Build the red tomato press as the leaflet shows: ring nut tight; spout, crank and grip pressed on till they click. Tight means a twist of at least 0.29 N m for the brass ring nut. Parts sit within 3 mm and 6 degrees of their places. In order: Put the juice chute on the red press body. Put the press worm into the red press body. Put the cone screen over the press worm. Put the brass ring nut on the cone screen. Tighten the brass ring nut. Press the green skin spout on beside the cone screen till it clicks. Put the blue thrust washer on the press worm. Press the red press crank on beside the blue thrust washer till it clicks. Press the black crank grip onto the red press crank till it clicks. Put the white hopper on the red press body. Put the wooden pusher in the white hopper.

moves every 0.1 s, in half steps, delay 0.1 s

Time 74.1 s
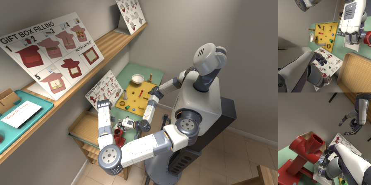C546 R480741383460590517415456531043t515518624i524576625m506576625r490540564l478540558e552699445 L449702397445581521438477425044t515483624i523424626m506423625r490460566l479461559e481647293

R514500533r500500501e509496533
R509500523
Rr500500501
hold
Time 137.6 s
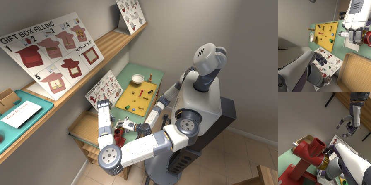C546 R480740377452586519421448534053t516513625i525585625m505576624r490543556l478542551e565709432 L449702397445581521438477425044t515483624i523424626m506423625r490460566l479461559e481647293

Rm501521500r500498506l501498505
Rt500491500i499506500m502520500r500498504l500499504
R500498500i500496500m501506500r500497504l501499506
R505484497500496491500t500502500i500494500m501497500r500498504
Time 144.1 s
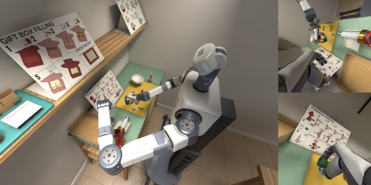C546 R488741448463592509420463547027t514524624i524566625m507566625r491541558l479539553e596699478 L449702397445581521438477425044t515483624i523424626m506423625r490460566l479461559e481647293

R530496382525486524500e514542440
R533504378524486522500i498490497r500502499l500501499e510542433
R526504388520488519500e505538436
R514504405514490515500e495532443
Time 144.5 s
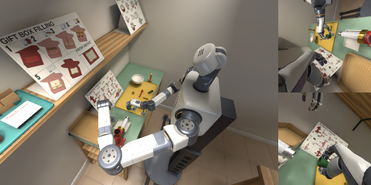C546 R493739426448583519423445532027t515524624i524566625m507566625r490542556l478541551e598707466 L449702397445581521438477425044t515483624i523424626m506423625r490460566l479461559e481647293

R500502431509494509500
R495502456
R493502477
hold
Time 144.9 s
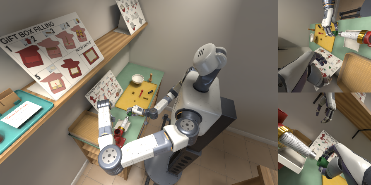C546 R493739414443579522425439526027t515524624i524566625m507566625r490543556l478541551e596710459 L449703397445581521438477425044t515483624i523424626m506423625r490460566l479461559e481647293

R499500498
hold
hold
R500500500498502501500
R499500498496506502500
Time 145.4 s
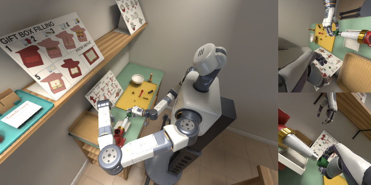C546 R493740413443579522425439527027t515524624i524566625m507566625r490543556l478541551e596711459 L449702397445581521438477425044t515483624i523424626m506423625r490460566l479461559e481647293

R498500496495508503500
R498500496495508503500
R497500495496506502500
R497500493498504501500
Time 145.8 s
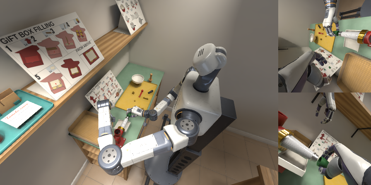C546 R493740413443579522428439532027t515524624i524566625m507566625r490543556l478541551e595712456 L449702397445581521438477425044t515483624i523424626m506423625r490460566l479461559e481647293

R495500489
R495500489
R496500487
R496498487
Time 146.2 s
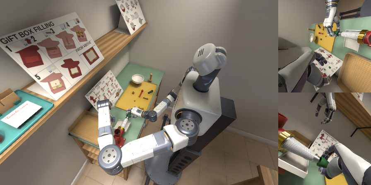C546 R492740411443579522428439533027t515524624i524566625m507566625r490543556l478541551e594712453 L449702397445581521438477425044t515483624i523424626m506423625r490460566l479461559e481647293

R496500487
R495500489
R496500491
hold
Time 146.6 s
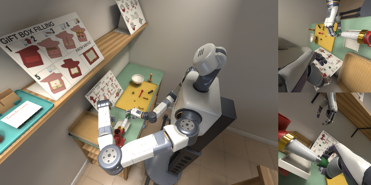C546 R491739409443579522428439533027t515524624i524566625m507566625r490543556l478541551e593713451 L449702397445581521438477425044t515483624i523424626m506423625r490460566l479461559e481647293

hold
hold
R497500495t502522494i499488497m499491498l500501500
R496500491t503532489i498483495m499487495
R496500487t504533488i498482494m499486494
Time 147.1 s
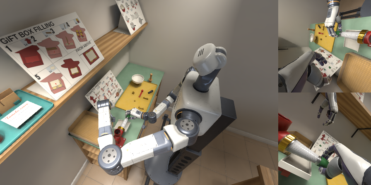C546 R491739408443579522428439533027t515524624i524566625m507566625r490543556l478542551e593713450 L449702397445581521438477425044t515483624i523424626m506423625r490460566l479461559e481647293

R496500487t504534488i497481494m499485494
R494500483e487500491
R492500479
R492500475
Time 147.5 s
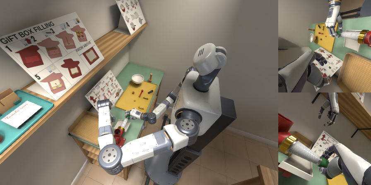C546 R490739407443579523429439534026t512524624i523565626m506566625r490543556l478542551e591713449 L449702397445581521438477425044t515483624i523424626m506423625r490460566l479461559e481647293

R492500473t509534488
Rt508534488m500484493
hold
R497500484
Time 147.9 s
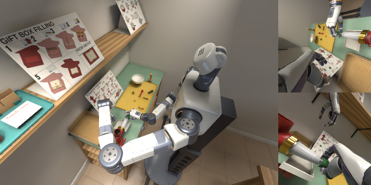C546 R490739406443579524429439534026t510524624i523565626m506566625r490543556l478542551e591714448 L449702398445581520438477425044t515483624i523424626m506423625r490460566l479461559e481647293

R499500494
R503500501
R505500506
R504500505
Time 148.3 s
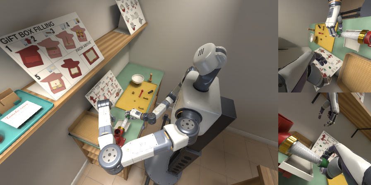C546 R490739407443579523429439534026t512524624i523565626m507566625r490543556l478542551e592713450 L449702397445581521438477425044t515483624i523424626m506423625r490460566l479461559e481647293

hold
Rt504534487
hold
hold
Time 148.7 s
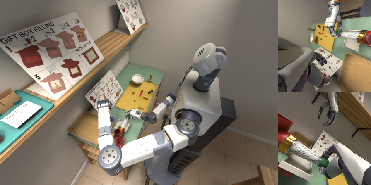C546 R491739407443579522428439533026t513524624i524565626m507566625r490543556l478542551e593713451 L449702397445581521438477425044t515483624i523424626m506423625r490460566l479461559e481647293

R498500496
R496500491
R495500485
R493500481
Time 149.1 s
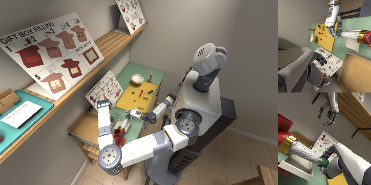C546 R490739407443579522428439533026t511525624i524565626m507566625r490543556l478542551e592713450 L449702397445581521438477425044t515483624i523424626m506423625r490460566l479461559e481647293

R492500479
R492500475
R490500469
R489500468
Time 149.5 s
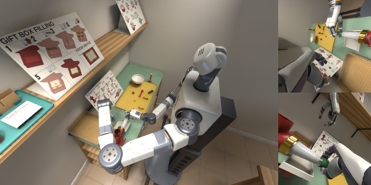C546 R490740406443579523429439534026t509525624i523565626m506566625r490543556l478542551e591714448 L449702398445581520438477425044t515483624i523424626m506423625r490460566l479461559e481647294

R489498468
R491498471
R494498478
R498498486
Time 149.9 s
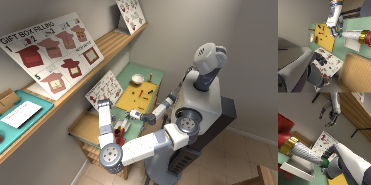C546 R490740406443579524429439534026t506525623i523565626m506566625r490543556l478542551e591714447 L449702398445581520438477425044t515483624i523424626m506423625r490460566l479461559e481647293

R499498494e500496513
R502500499e501496517
R504500505
R504500509
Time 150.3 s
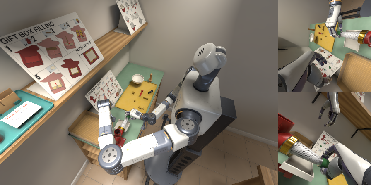C546 R490739406443579522429439534026t509525624i523565626m507566625r490543556l478542551e592713450 L449703397445581521438477425044t515483624i523424626m506423625r490460566l479461559e481647293

R504500509
hold
hold
hold
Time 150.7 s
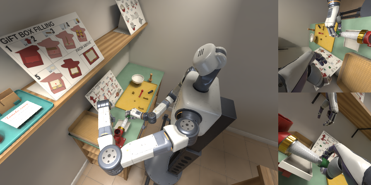C546 R491739408443579522428439533026t510525624i524565626m507566625r490543556l478542551e592713451 L449702397445581521438477425044t515483624i523424626m506423625r490460566l479461559e481647293

hold
R499500494
R497500488
R495500485
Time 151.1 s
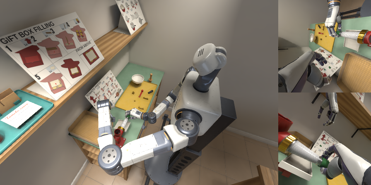C546 R490739407443579522428439533026t510525624i524565626m507566625r490543556l478542551e592713450 L449702397445581521438477425044t515483624i523424626m506423625r490460566l479461559e481647293

R495500485t506533488
R494500483
R492500479
R492500475
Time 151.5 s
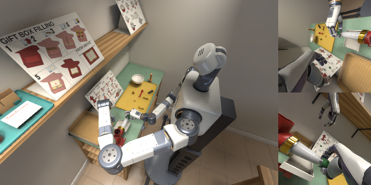C546 R490740406443579523429439534026t507525623i523565626m507566625r490543556l478542551e591714448 L449702397445581521438477425044t515483624i523424626m506423625r490460566l479461559e481647293

R491500471
R489498468t511533489m499483493
R487498464
R489498463
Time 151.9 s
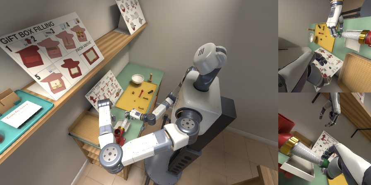C546 R489740405443579524429439535026t506525623i523565626m505566625r490543556l478542551e590714446 L449702398445581520438477425044t515483624i523424626m506423625r490460566l479461559e481647294

R489498468
R493498477
R498498487
R502498499e502496519
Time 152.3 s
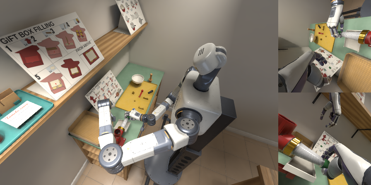C546 R489740404443579523429439534026t504524623i523564626m505566625r490543556l478542551e591714446 L449702397445581521438477425044t515483624i523424626m506423625r490460566l479461559e481647293

R505498506
R507500514
R509500518t510534488
R508500516
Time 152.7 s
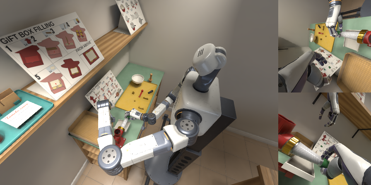C546 R490739406443579522428439533026t509524624i524565626m507566625r490543556l478542551e592713450 L448703396445581521438478425044t515483624i523424626m506423625r490460566l479461559e481647293

hold
Rt505533488
hold
hold
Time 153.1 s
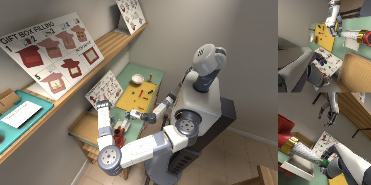C546 R490739406442579521428439533027t510524624i524566626m507566625r490543556l478542551e592713450 L448703396445581521438478425044t515483624i523424626m506423625r490460566l479461559e481647293

R502500504500500500500t504533488i497481493
hold
hold
Rt503533488
R501500502500500500500
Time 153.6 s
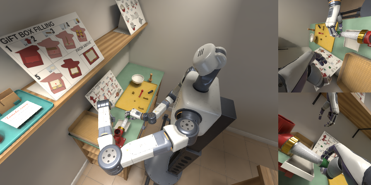C546 R490739406442579521428439533026t509524624i524566626m507566625r490543556l478542551e592713450 L449703397445581521438477425044t515483624i523424626m506423625r490460566l479461559e481647293

hold
hold
hold
R500500500500500500500t503533488
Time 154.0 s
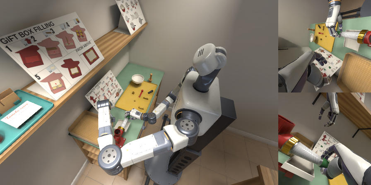C546 R490739406442579520428439533026t508524624i524565626m506566625r490543556l478542551e592713450 L449703397445581521438477425044t515483624i523424626m506423625r490460566l479461559e481647293

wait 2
R501500502t502532488
Rt501527492i498485496m500487495
Rt500510498i499494499m500495499
Rt500499500i500501500m500501500
Rt500497500i500503500m499503500
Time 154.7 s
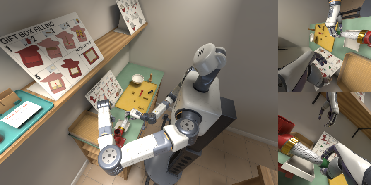C546 R490739406442579520428439534029t508523624i524566626m507567626r490543556l478542551e592713450 L449702397445581521438477425044t515483624i523424626m506423625r490460566l479461559e481647293

Rt500496499i500505499m499505499
Rt503488500i500515499m500514499r500499502l500500502
Rt505491500i499513499m500511499r500498506l501498505
Rt506495501i499508500m500507500r500498504l500499503
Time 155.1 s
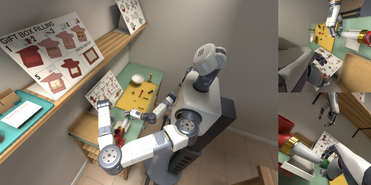C546 R490740406442579520428439533050t510514624i524579625m506579625r490542558l478541553e592713450 L449702397445581521438477425044t515483624i523424626m506423625r490460566l479461559e481647293

Rr500498507l501498505
Ri500499500l500500503
R502498499t501501500i500499500r500499505l500500502 L501502502
R512486503502502499500t501501500r500500502l500500502 L511510513498490496500
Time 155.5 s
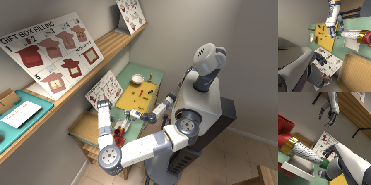C546 R490739406442579520428439533051t514514624i524580625m506580625r490540565l478540558e592713450 L449703397445581521438477425044t515483624i523424626m506423625r490460566l479461559e481647293

R527470505 L526522527498480492500
R537452507502502499500 L540534543497472488500
R538440511 L546542551496466487500
R529438537l501499501e518488538 L548544555497462484500
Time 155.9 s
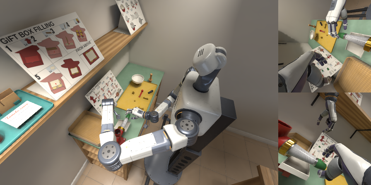C546 R496731407443579522428439533051t515514624i523580625m506580625r490540566l478540559e596713452 L455708403448585510450480416044t515483624i523424626m506423625r490460566l479461559e479649300

R517440572e518476567 L550546554499460483500
R505444599e518464584 L548546555499460485500
R502444606e522456587 L549546556499460485500
R501446608e522450587 L551546556504460485500
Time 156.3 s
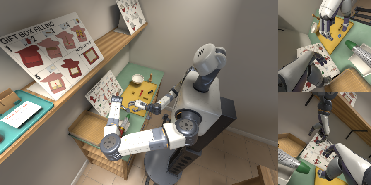C546 R498720423443579522428439533051t515514624i523580625m506580625r490540566l479539560e600707466 L465718413457590496472483406044t515483624i523424626m506423625r490460566l479461559e479656312

R501446608e523444586 L550546554507462486500
R502448606e525436585 L548546550507462486500
R500444606e527428585 L549546552507460486500
R501446608e530422581 L549546552507460486500
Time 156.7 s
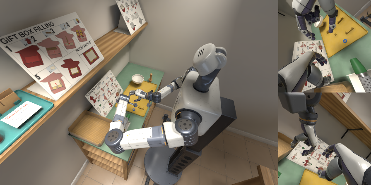C546 R499710443443579522428439533051t515514624i523580625m506580625r490540566l479539560e604695483 L475726423468594490496488401044t515483624i523424626m506423625r490460566l479461559e482666323

R502446610e532416576 L549546552507460488500
R501446608e535410570 L549546552507462488500
R502446606e537402564 L549546552507462488500
R502446606 L548548550509462487500
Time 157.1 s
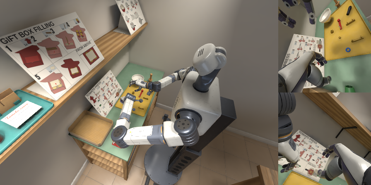C546 R499700464443579522428439533051t515514624i523580625m506580625r490540566l479539560e611678496 L485736433480597487521491403044t515483624i523424626m506423625r490460566l479461559e489676334

R502448606 L548546550512462488500
R501456586 L547546548514462487500
R501468562 L550546549514462487500
R500484533 L549546547514462487500
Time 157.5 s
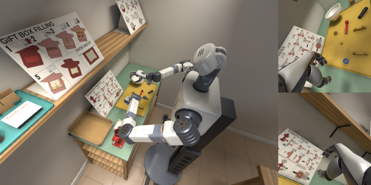C546 R499691481443579522428439533051t515514624i523580625m506580625r490540566l479539560e617662503 L494745442491599491544496410044t515483624i523424626m506423625r490460566l479461559e498686342

R500494513 L548546546515464489500e555540540
L538538537514470491500e544530532
L526526527510480493500e525512524
L513512514505490497500e510502513
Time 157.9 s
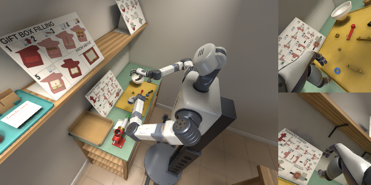C546 R499690483443579522428439533051t515514624i523580625m506580625r490540566l479539560e618661504 L502752450499600498561499421044t515483624i523424626m506423625r490460566l479461559e507692349

L505504506502496499500e503498505
hold
R500500500
L500500500
Lt500501500i500499500m500501500
Lt500506501i499492501m500510495
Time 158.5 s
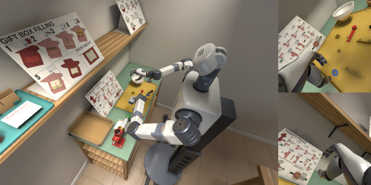C546 R499690483443579522428439533051t515514624i523580625m506580625r490540566l479539560e618661504 L503752451500600499563499422044t515483624i523423626m506423625r490460566l479461559e507692350

Lt500516501i496482501m499522482
Lt500524500i493476499m500530463
Lt501524498i494479497m501523460
Li495488497m501511469
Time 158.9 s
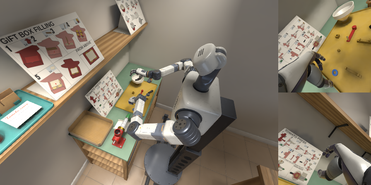C546 R499690483443579522428439533051t515514624i523580625m506580625r490540566l479539560e618661504 L503753451500600499563499422064t515506625i517399625m505454591r490460566l479461559e507692350

Lm501501486
Lm500500493
hold
Lm500501498
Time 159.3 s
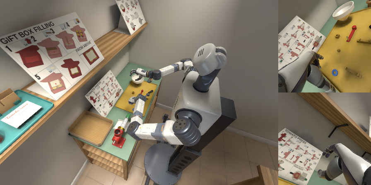C546 R499690483443579522428439533051t515514624i523580625m506580625r490540566l479539560e618661504 L503753451500600499563499422071t515512623i515395624m506456575r490460566l479461559e507692350

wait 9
L500514500t499490501i500505501
L500528500t500484500i500512501
L502544499502500499500t500485499i500512501
L500548500t500489494i500508499
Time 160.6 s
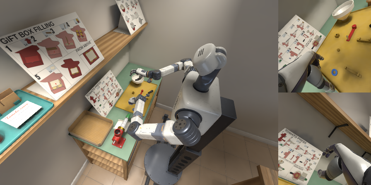C546 R499690483443579522428439533051t515514624i523580625m506580625r490540566l479539560e618661504 L503756451500600499563499422055t515500624i515405626m506456574r490460566l479461559e509693350

L500550500t500488487i500509490
L500548500t500489485i500511484
L500542500t500492489i501511483
L502538499t500495494i500504492e510504506
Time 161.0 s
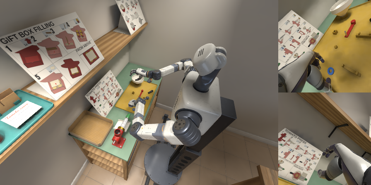C546 R499690483443579522428439533051t515514624i523580625m506580625r490540566l479539560e618661504 L503765451500600500563500422033t516486610i515419614m506456574r490460566l479461559e513696351

L502532499i501504497
L500528500t501498499i501503499
L500522500t501496499i501506498m500500498r500500498l500499499
L500516500t500499500i500501500m499500500r499500500l500500501
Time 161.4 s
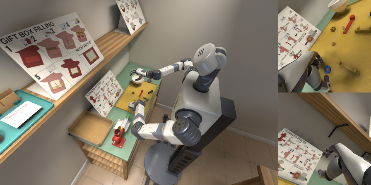C546 R499690483443579522428439533051t515514624i523580625m506580625r490540566l479539560e618661504 L503771451500600500563500422026t516482607i516424608m506456574r490460566l479461559e514696353

Li500499500m500500501r500500501l500500501
Lt500502500m500500501r500500501l500500501
Lt500501500i500499500
hold
